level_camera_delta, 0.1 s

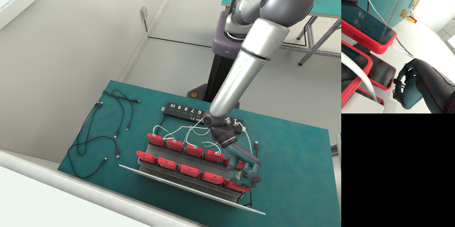R 197 547 12, -19 11 -98, 98 0 -19, 2, tips 15 35 106, 18 57 109, 7 45 63, -10 43 56, -22 42 51. Base. Camera 754, -5 89 45, 100 6 0

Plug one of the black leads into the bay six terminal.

R500503501498499507498t505519488i505481486m500500500r500500500l500500500 B500500500
